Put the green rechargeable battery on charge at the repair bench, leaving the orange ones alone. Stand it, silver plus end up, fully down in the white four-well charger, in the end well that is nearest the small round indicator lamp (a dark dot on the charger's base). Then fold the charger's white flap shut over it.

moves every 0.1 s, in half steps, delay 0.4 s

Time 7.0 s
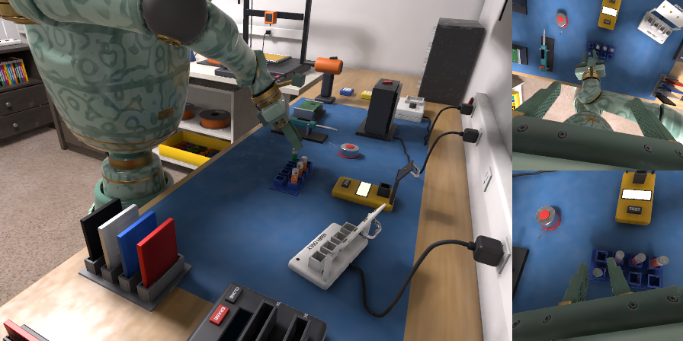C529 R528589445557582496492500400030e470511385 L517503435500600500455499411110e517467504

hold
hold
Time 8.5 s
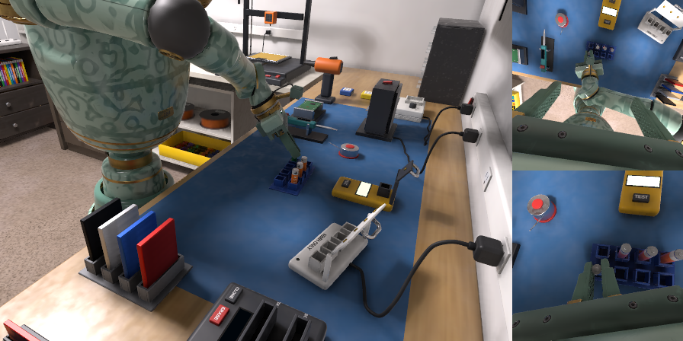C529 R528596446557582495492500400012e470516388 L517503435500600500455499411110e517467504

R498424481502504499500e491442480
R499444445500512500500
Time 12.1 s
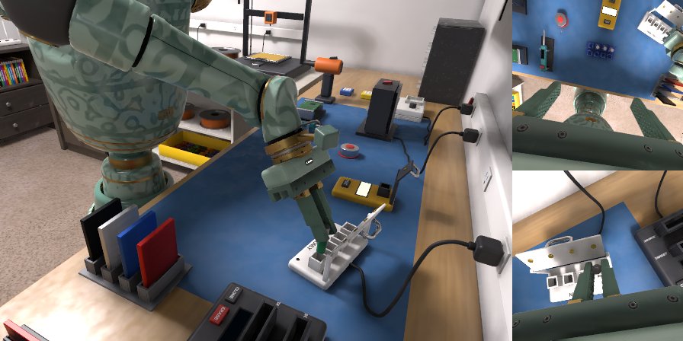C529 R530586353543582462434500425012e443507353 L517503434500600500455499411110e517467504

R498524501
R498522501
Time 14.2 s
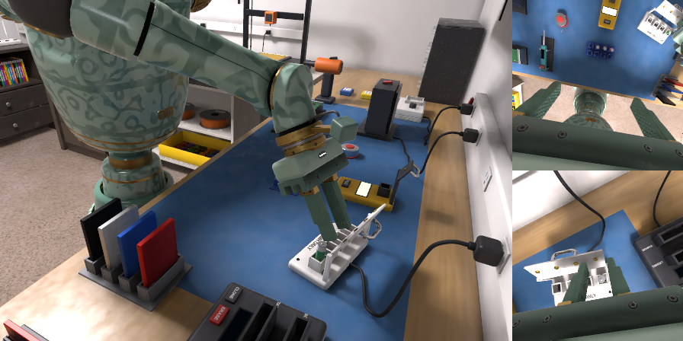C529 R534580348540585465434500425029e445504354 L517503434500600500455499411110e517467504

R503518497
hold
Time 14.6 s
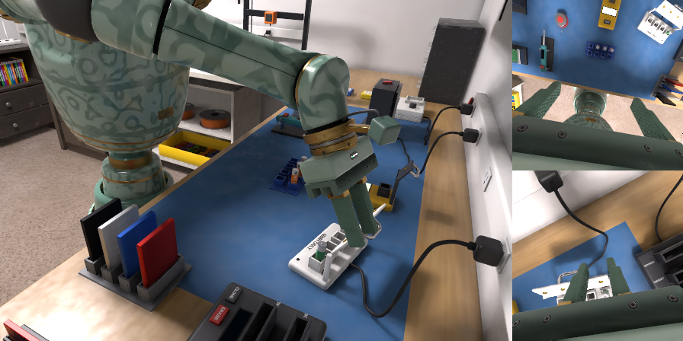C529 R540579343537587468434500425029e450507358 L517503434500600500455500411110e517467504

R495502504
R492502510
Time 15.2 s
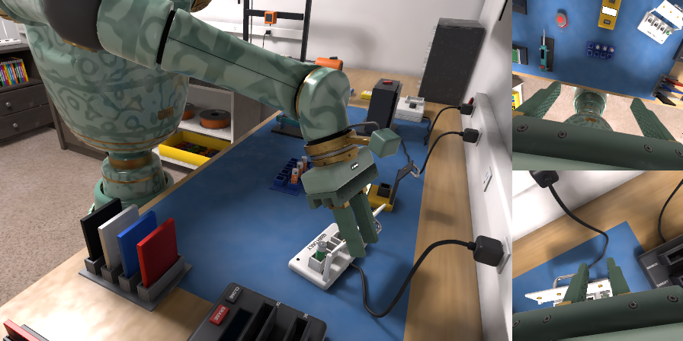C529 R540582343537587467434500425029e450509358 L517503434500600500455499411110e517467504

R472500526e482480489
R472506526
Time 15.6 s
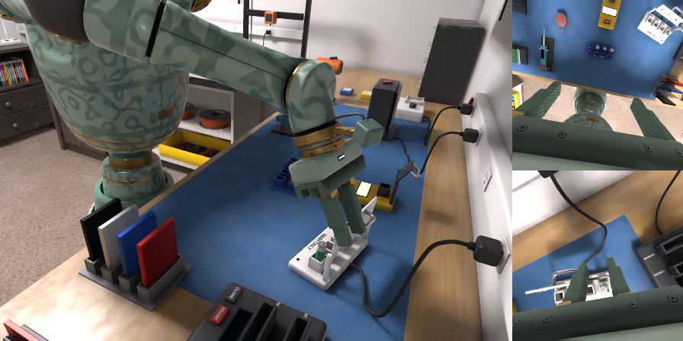C529 R536580347538587467434500425029e447506356 L517503434500600500455499411110e517467504

R486522513
R489522509
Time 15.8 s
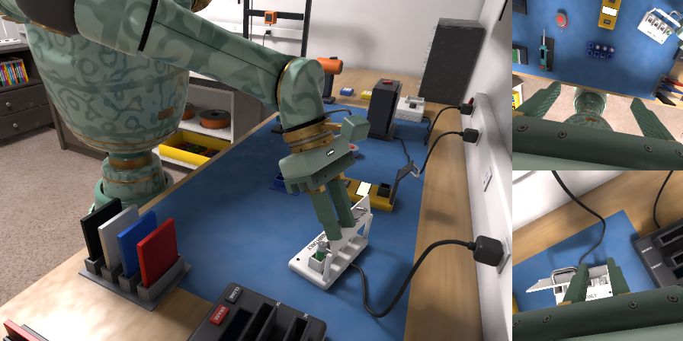C529 R533580349538587467434500425029e445504354 L517503434500600500455499411110e517467504

R494520505
R499518503
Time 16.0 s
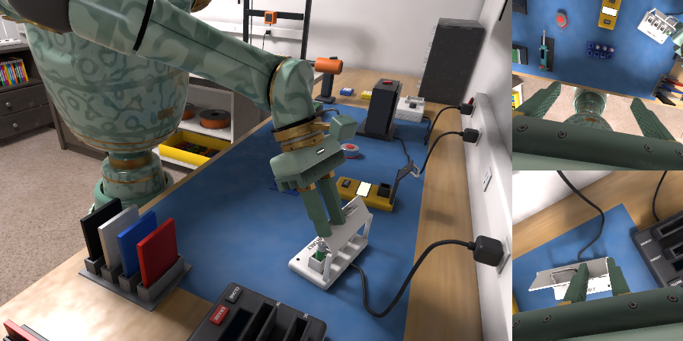C529 R531581351538587467434500425029e444504353 L517503434500600500455499411110e517467504

R498524501
R498530501
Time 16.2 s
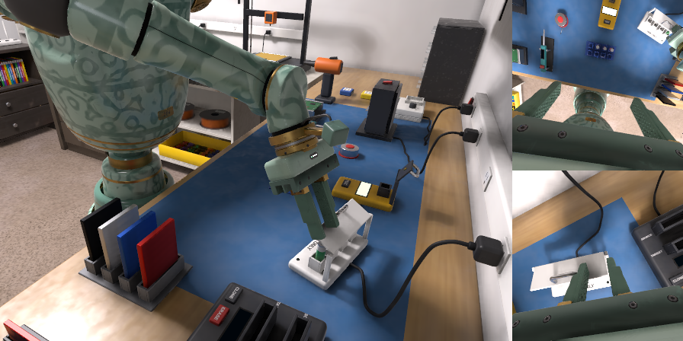C529 R529584353537587467434500425029e444505353 L517503434500600500455499411110e517467504

R498530501
hold
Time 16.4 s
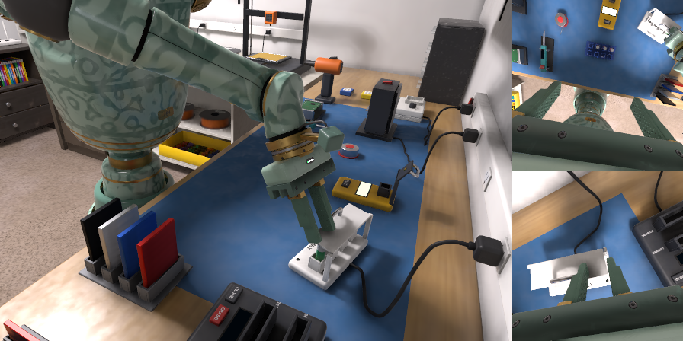C529 R528586353538587467434500425029e443506353 L517503434500600500455499411110e517467504

hold
R498508501
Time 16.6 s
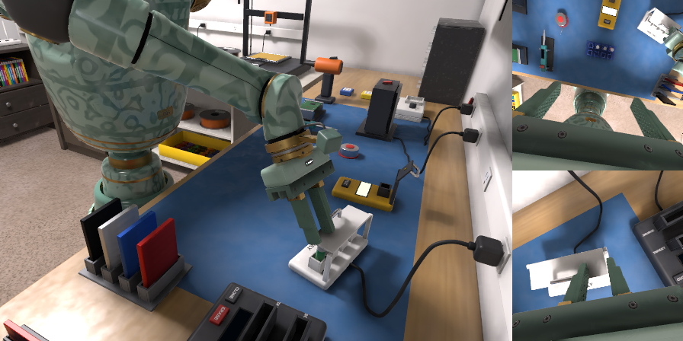C529 R528586354538586467434500425029e444507353 L517503435500600499454499411110e517467504

R498486501
R495460504
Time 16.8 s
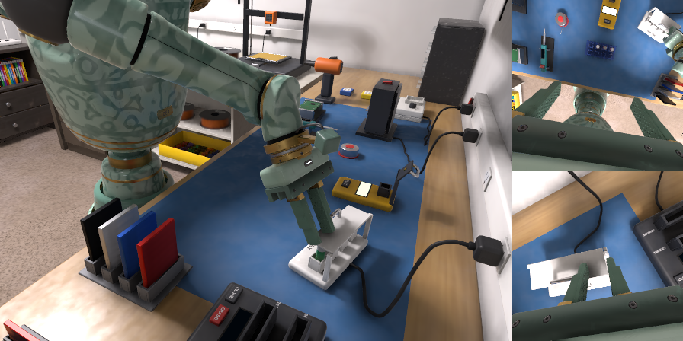C529 R528587354539586466434501425029e443507353 L516503435500600499455499411110e517467504

R489438509e489460494
R472438526500500500500e478454490
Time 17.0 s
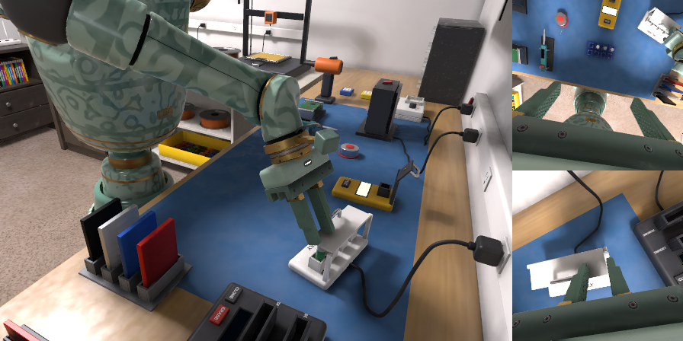C529 R528587354539586467434501425029e443507353 L517503435500600499455499411110e517467504

R457446540e470454487
R446452549
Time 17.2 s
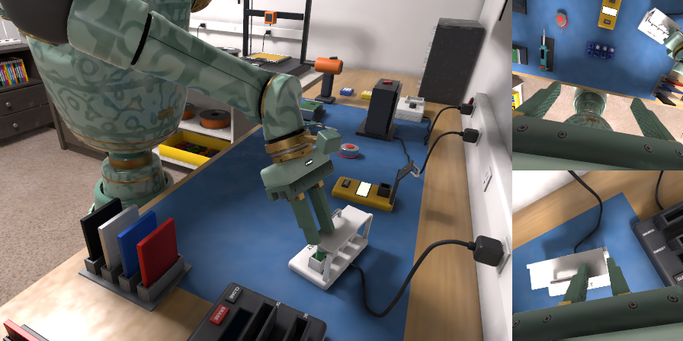C529 R528586354538587467434500425029e443506353 L518504434500600500455500411110e517467504

R441456554
R448464546
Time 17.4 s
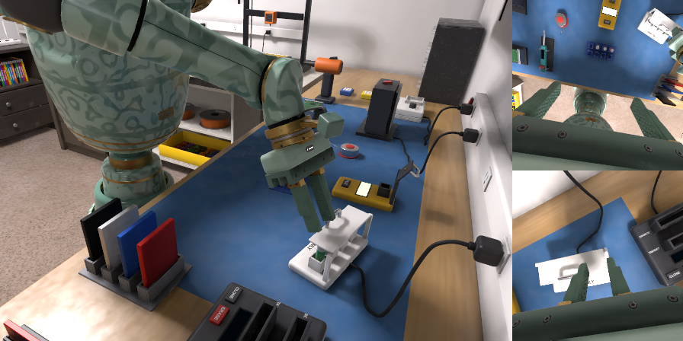C529 R528581354538587467434500425029e442502352 L517503434500600500455500411110e517467504

R464474532
R482488517
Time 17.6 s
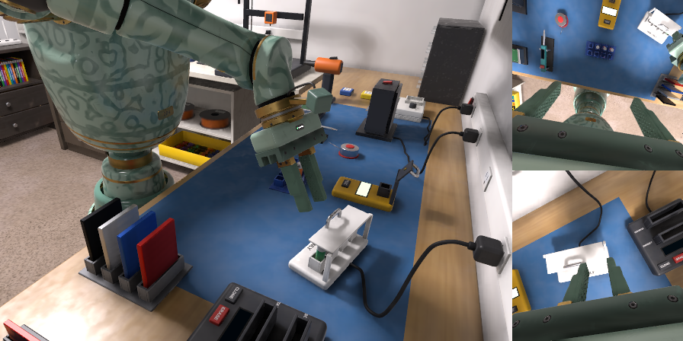C529 R524575357538586467434500425029e438497350 L517503434500600500455499411110e517467504

hold
R498500501
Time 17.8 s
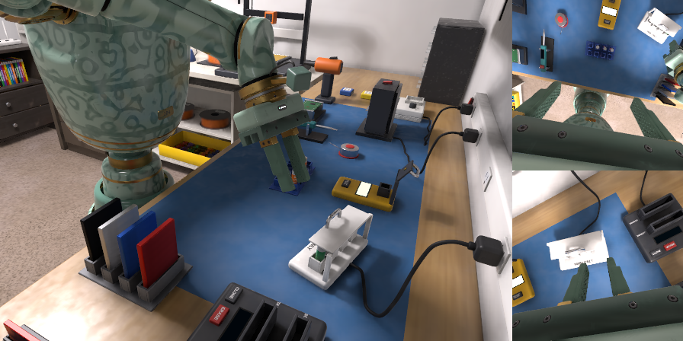C529 R516568364538586467434500425029e435493349 L517503434500600500455499411110e517467504

hold
hold
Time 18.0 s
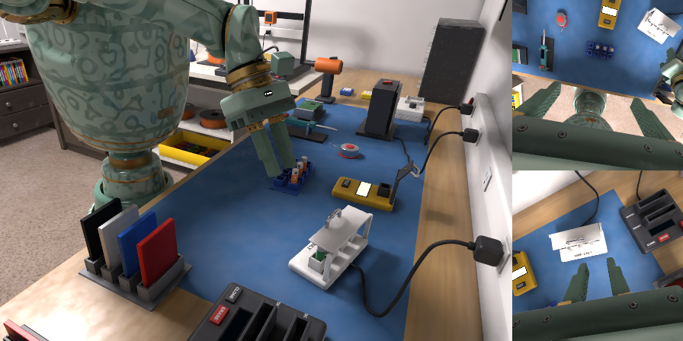C529 R512565368538586467434500425029e433490349 L517503434500600500455499411110e517467504

hold
hold
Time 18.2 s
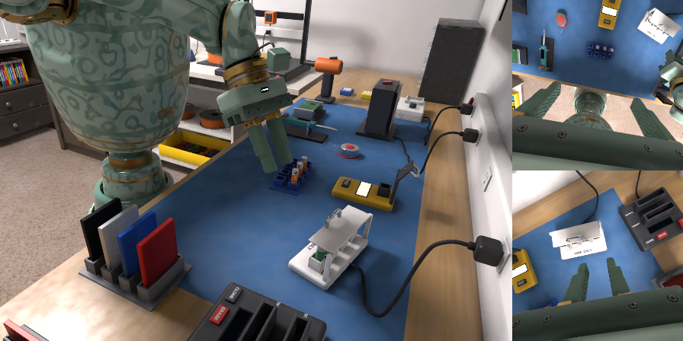C529 R511565368538586467434500425029e433490349 L517503434500600500455499411110e517467504

hold
hold
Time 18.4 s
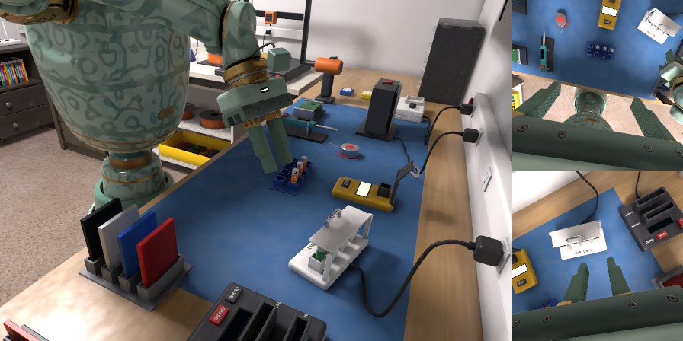C529 R511565368537587467434500425029e433490349 L517503434500600500455499411110e517467504

hold
hold
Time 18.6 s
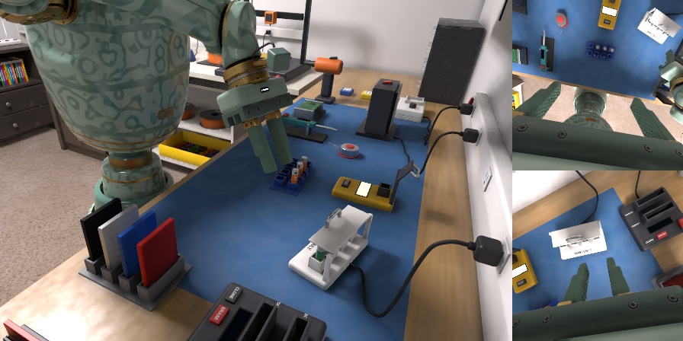C529 R511565368537587467434500425029e433490349 L517503434500600500455499411110e517467504

hold
hold
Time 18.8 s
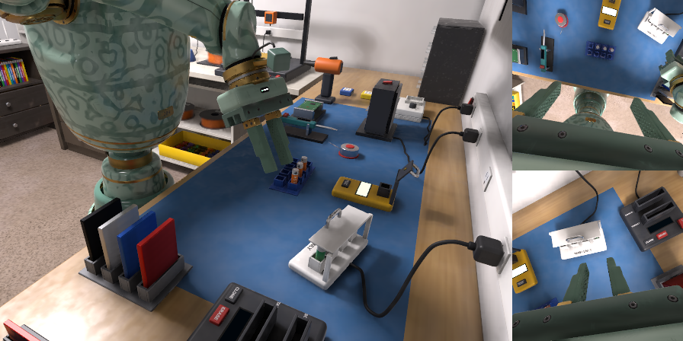C529 R511565368537587467434500425029e433490349 L517503434500600500455499411110e517467504

done
